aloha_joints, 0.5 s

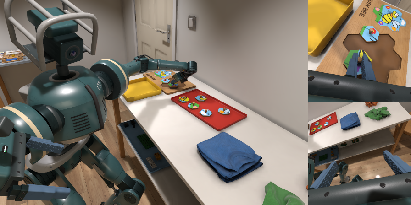R joints 6 75 49 127 -55 92 0, 302 -291 1080, 45 63 -63, 77 -63 -9, 110. L joints -45 80 41 72 -132 114 125, 156 741 812, -66 30 -69, 41 91 1, 11. Torso joints 254. Base. Camera 618 -479 1409, -39 77 -50, 90 44 -3
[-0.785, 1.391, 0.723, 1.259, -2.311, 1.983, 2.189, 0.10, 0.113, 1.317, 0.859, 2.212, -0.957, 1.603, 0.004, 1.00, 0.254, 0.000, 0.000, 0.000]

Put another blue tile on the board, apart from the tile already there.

[-0.781, 1.401, 0.690, 1.241, -2.288, 1.960, 2.205, 0.00, 0.113, 1.317, 0.859, 2.212, -0.957, 1.604, 0.003, 1.00, 0.254, 0.000, 0.000, 0.000]
